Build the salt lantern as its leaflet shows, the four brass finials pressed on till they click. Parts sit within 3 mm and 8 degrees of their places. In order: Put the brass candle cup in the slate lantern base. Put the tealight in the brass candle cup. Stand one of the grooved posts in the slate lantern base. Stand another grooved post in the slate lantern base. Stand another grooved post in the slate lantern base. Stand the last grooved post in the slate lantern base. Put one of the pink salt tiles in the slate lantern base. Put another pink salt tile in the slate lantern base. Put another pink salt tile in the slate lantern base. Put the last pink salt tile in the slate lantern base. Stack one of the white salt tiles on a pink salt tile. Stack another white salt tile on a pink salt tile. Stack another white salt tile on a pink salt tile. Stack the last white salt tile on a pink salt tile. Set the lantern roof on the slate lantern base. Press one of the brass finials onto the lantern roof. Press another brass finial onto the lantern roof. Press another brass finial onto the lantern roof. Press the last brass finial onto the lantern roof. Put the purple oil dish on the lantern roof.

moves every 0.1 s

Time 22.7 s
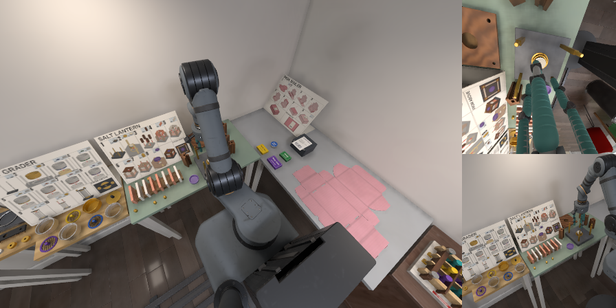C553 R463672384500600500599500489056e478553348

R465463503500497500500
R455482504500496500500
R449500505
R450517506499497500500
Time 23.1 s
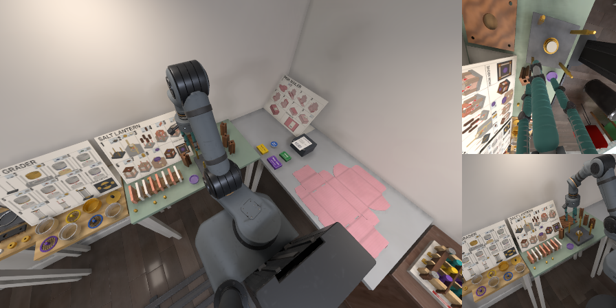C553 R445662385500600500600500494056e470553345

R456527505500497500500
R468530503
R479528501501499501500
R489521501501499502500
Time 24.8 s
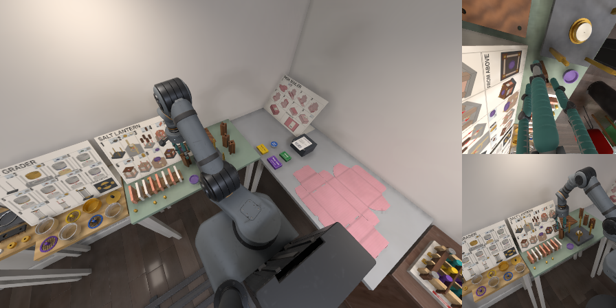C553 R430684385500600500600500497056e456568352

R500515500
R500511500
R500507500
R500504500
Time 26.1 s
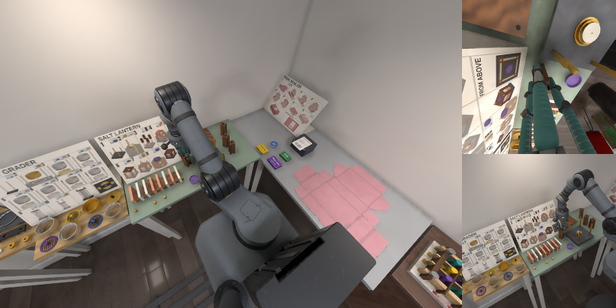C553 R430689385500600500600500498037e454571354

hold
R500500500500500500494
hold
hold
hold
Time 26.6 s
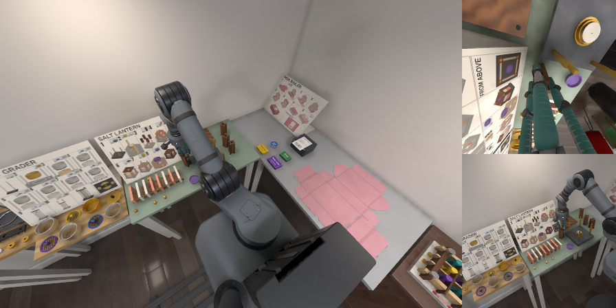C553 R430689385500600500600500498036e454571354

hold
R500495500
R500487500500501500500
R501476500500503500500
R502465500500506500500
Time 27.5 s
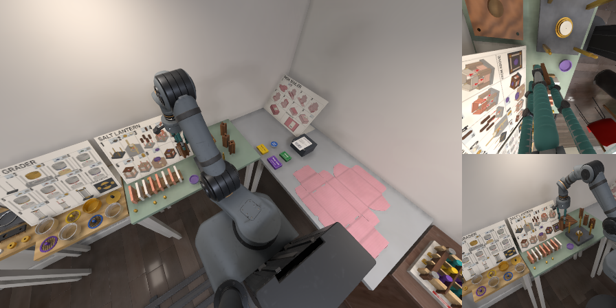C553 R432661386500600500598500478035e463557345

R519446505500517500500
R523454506499515500500
R527468508499512499500
R528482508499509499500
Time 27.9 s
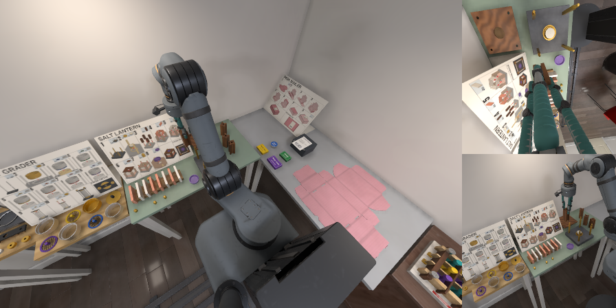C553 R441642389499600500591500458034e472551341

R523499506499506499500
R516511504500504500500
R508514503
R502510501
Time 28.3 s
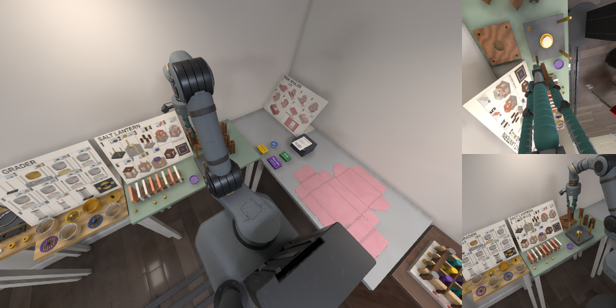C553 R449644391500600500588500452034e475550342

R500505500
hold
hold
hold
hold
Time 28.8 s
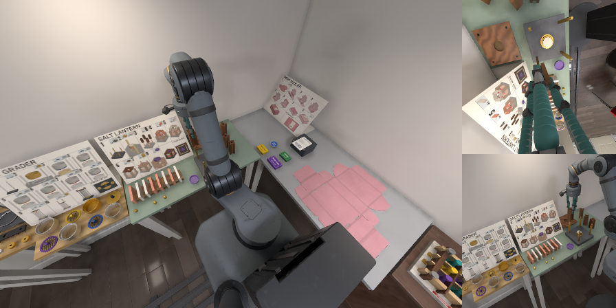C553 R449645391500600500588500452034e475550342

R499503500
R498507500499499501500
R498511499499498501500
R498513500
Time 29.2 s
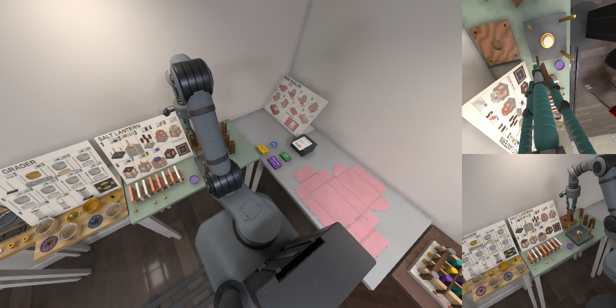C553 R448649390499600499588500453034e475551343

R499513500
R500512499
R500513500
R500515500
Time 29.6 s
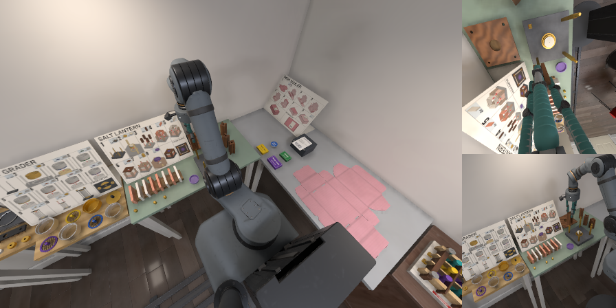C553 R448655391499600499588500453034e473553345

R500517500
R499519500
R500525500
R500529500500499501500
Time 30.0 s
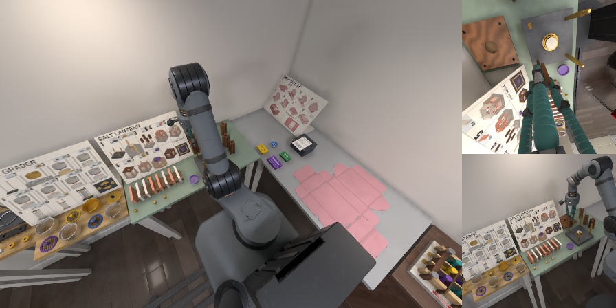C553 R448665391499600499588500453034e471556348

R500530500
R500528499
R500524499
R499521500
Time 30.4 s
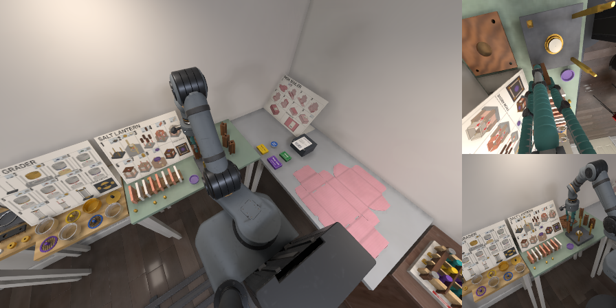C553 R448676390499600499589501454035e469561353

R499517500
R499513500
R499508499
R499505499
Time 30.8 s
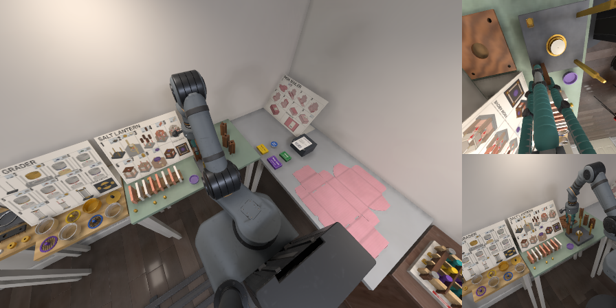C553 R448681390498600499589501454035e467564356

hold
hold
R499501499500500500518
hold
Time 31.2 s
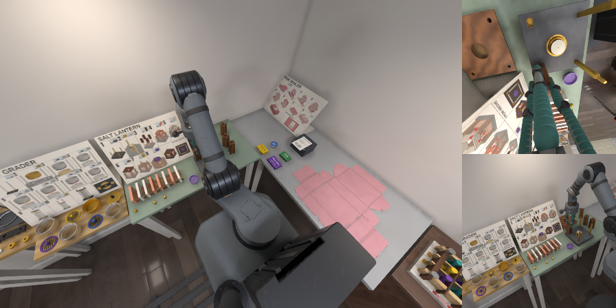C553 R448681391499600499589501454036e467564356

hold
hold
R499500499
hold
R500498499
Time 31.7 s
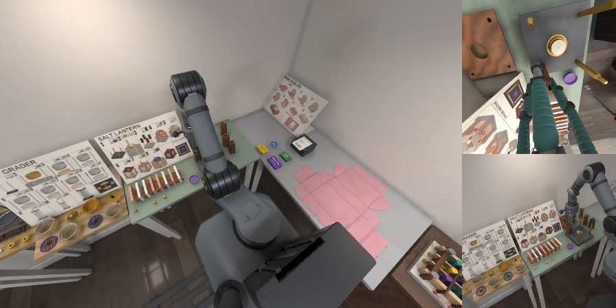C553 R448682391498600499589501454051e467564356

R500493499
R500486499
R501477501
R505472503499501500500
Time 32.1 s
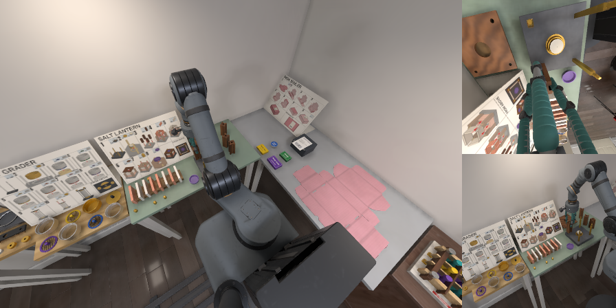C553 R448676391498600499589501454052e469561353

R515475512
R526480522500501499503
R537485532500502499500
R545489538
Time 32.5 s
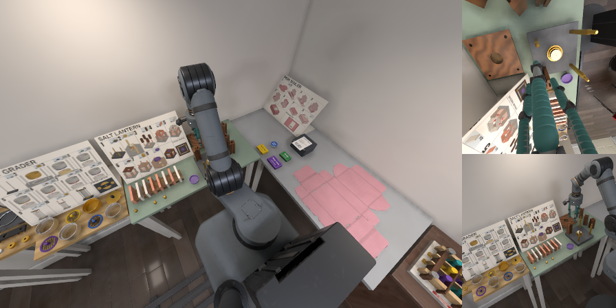C553 R458667399499600499588501452056e476558355

R549494542500503500500
R549500542501503499500
R545509538501502499500
R537517532501502499500
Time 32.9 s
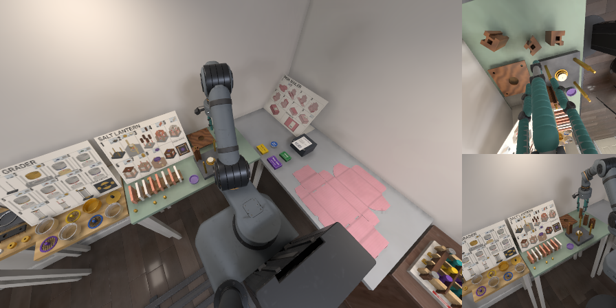C553 R477667417499600499586500450056e489564367

R526523523
R515525514501501500500
R506520506
R502513502
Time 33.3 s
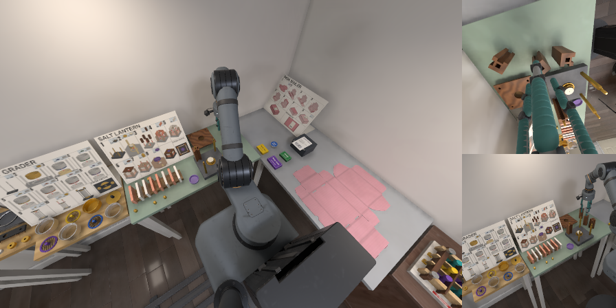C553 R485676424500600499585500448056e493571374

R500506500
hold
hold
hold
hold
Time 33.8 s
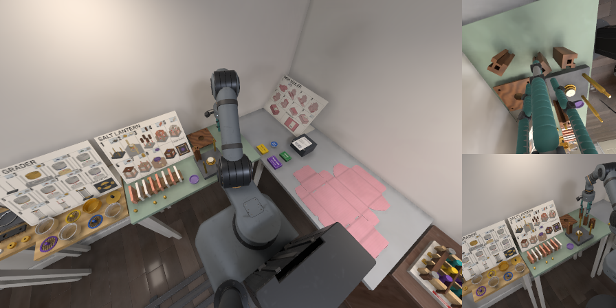C553 R486678424500600500585500448056e493572375

R500503500
R500506500
R499511500
R499515500
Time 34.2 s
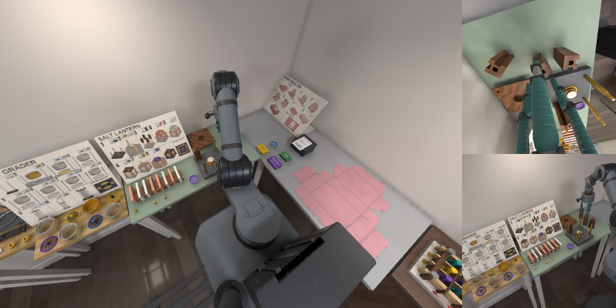C553 R485681424500600500585500448056e493573376

R499517500
R500517500
R500514500
R500511500
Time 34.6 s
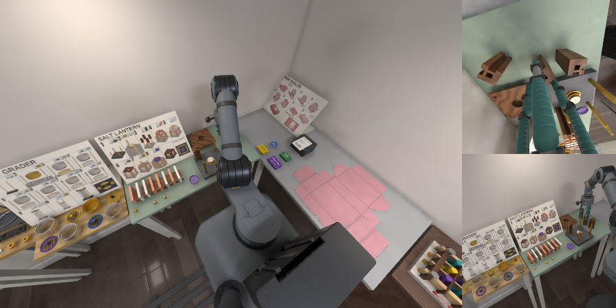C553 R485688424500600500585500448056e493577378

R500507500
R500504500
hold
hold
R500500500500500500477
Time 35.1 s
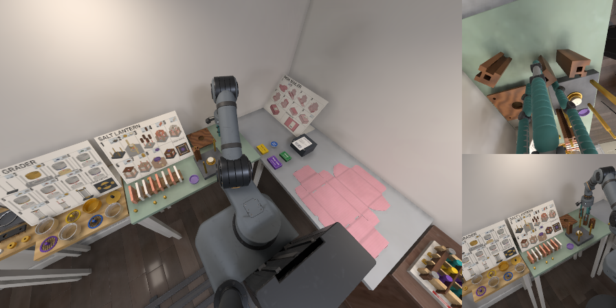C553 R485690424500600500585500448056e493578378

hold
hold
hold
hold
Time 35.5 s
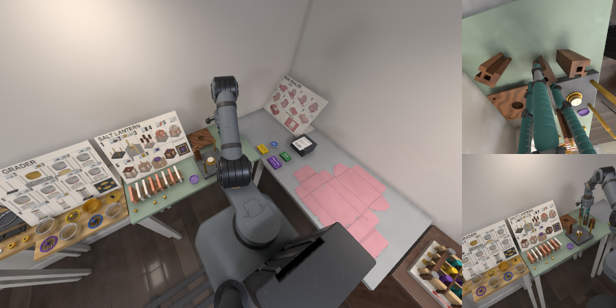C553 R485690424500600500585500448039e493578378

hold
hold
hold
R500500500500500500506
hold
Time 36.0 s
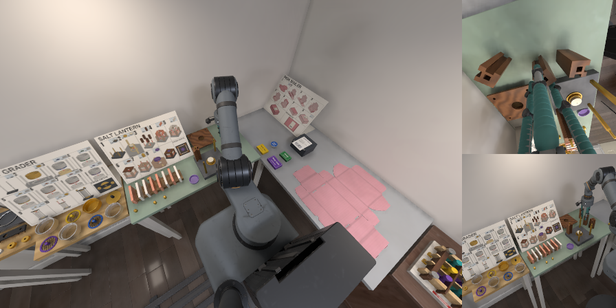C553 R485690424500600500585500448036e493578378

hold
hold
R500495500
R500488500
R500477500500497500500
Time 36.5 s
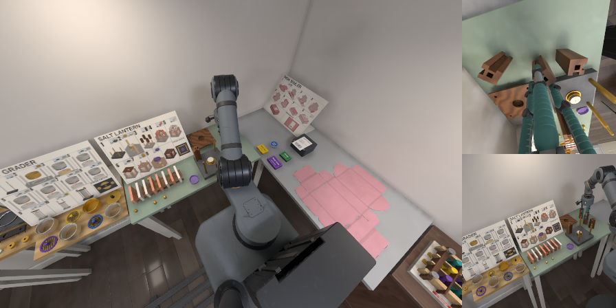C553 R485686424500600500586500448036e493577377

R500467498500493500500
R500455496500488500500
R500447493499483500500
R500443488499479499500
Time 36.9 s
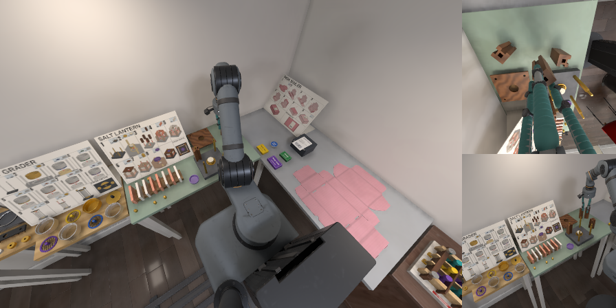C553 R485666422499600501594501467036e494566371

R500443483499476499500
R500445475499474499500
R499450467498473500500
R498459458498473500500e501473459
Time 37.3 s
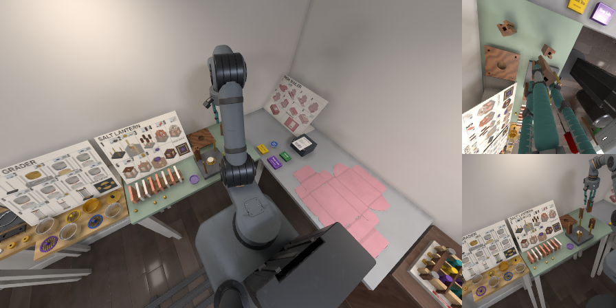C553 R485644410499600501600501505036e496552357

R498468451498473499500
R497482445498475499500
R497494443498477499500
R498505449498481499500
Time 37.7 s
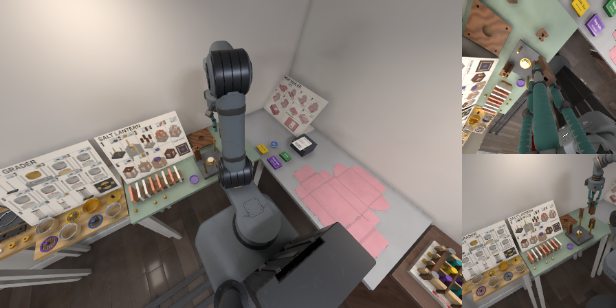C553 R484637388499600501592500540036e497543336

R498511457498486499500
R498515469498490500500
R499517480498494500500
R500514490499497500500
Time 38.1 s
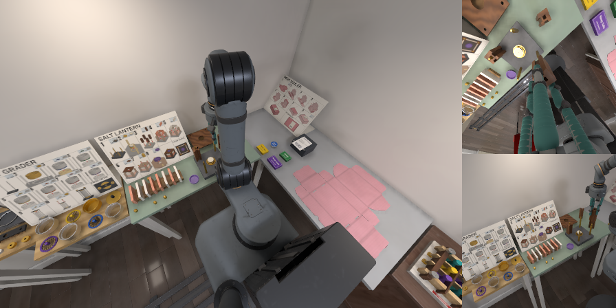C553 R484644376500600499586500551036e498541326

R500510497
hold
R500501500
hold
hold
R500500500
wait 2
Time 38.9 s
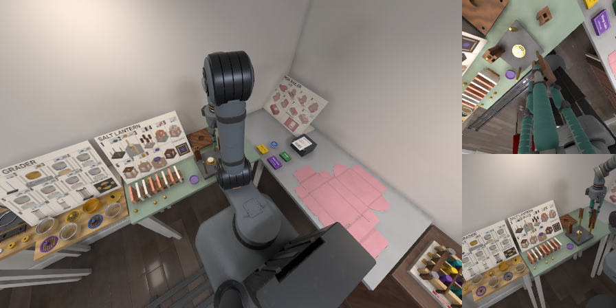C553 R484646376500600500586500551036e497541327

R500503500500498500500
R501507500500497500500
R501511501500497500500
R501513501501498500500
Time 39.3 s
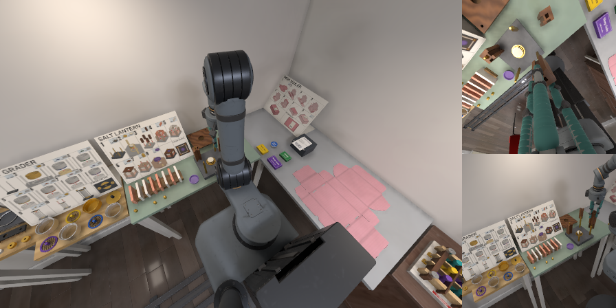C553 R484649376500600500584500554036e497541329

R500513500
R500512499500499500500
R500513499
R500515500
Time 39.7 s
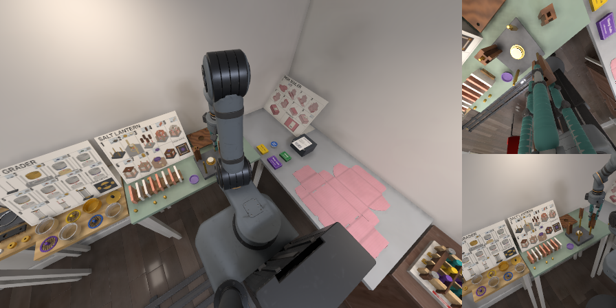C553 R485655376500600500583500555036e496542332

R500517501
R500519500
R499524499
R499529499
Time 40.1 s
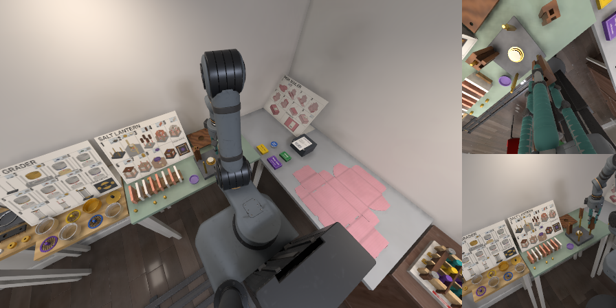C553 R485665376500600500583500555036e494544339

R499530500
R499528500
R499525499500500501500
R499521499
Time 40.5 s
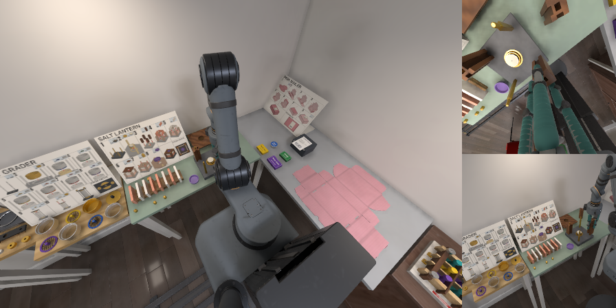C553 R485676376500600500583500555036e491549349

R498517499
R498513499
R498508499
R498505499
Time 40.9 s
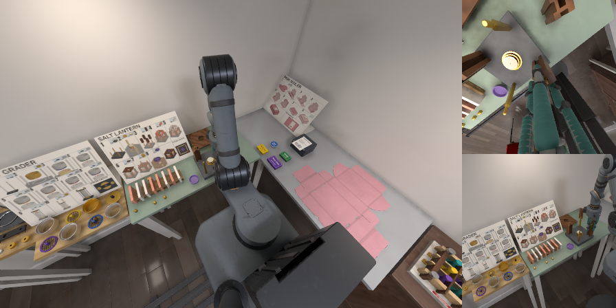C553 R485681376500600500584500555036e490552354

hold
hold
R498501499500500501517
hold
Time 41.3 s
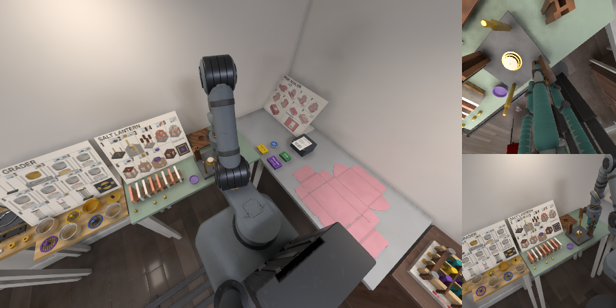C553 R484682376500600501584500555037e490553354

hold
hold
hold
hold
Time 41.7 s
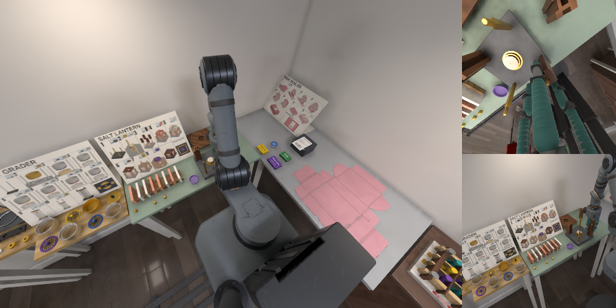C553 R484682375500600500584500555053e490553354

R500498501
R500494500
R500488500
R501479500
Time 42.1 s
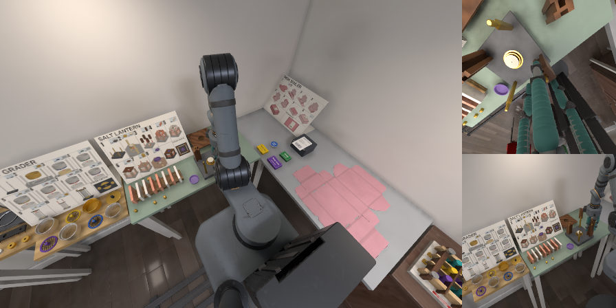C553 R484678375499600500584500555053e491551352

R502474503500501499500
R505478512500502499500
R508485523499505500503
R513494537499509500500
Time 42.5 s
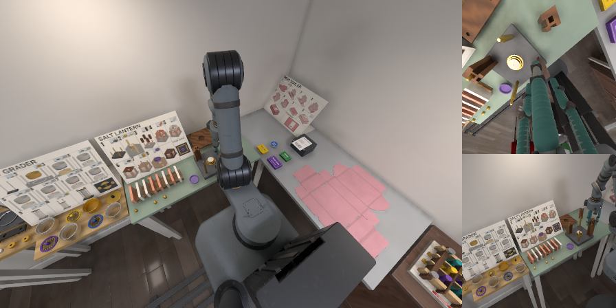C553 R487669383500600500586500550056e494548347

R518501547500511500500
R518507548500512500500
R516511544500511500500
R512514535501508500500
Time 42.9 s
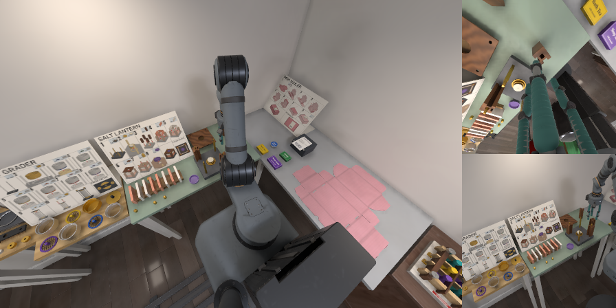C553 R493673402500600499593501536056e498555361

R509514525502506500500
R505512515502504500500
R502509507
R500505502
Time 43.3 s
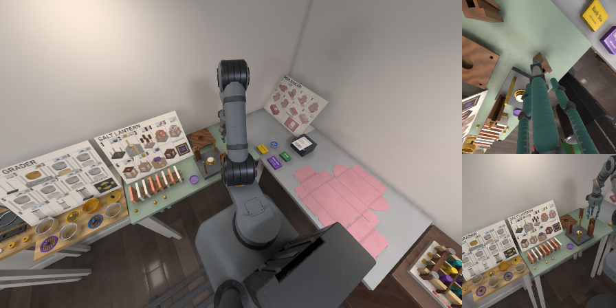C553 R495678407500600500595500531056e500560367

hold
hold
R500500500500500500500
hold
hold
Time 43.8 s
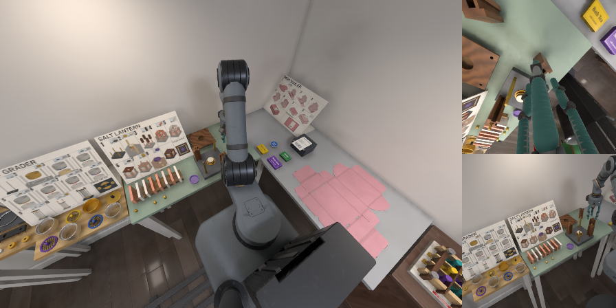C553 R495678407500600500595500531056e500561367

R500503500
R500506500
R500511500
R500515500
